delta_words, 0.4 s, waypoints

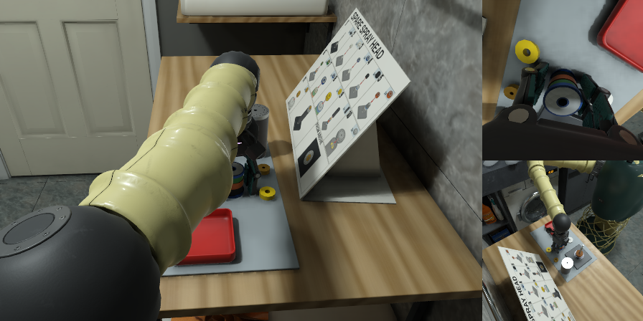R -5 516 628, 0 100 0, -96 0 -28, 59. Camera 540, 1 59 81, 100 -2 0

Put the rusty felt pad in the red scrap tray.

R left 9 up 140 away 14
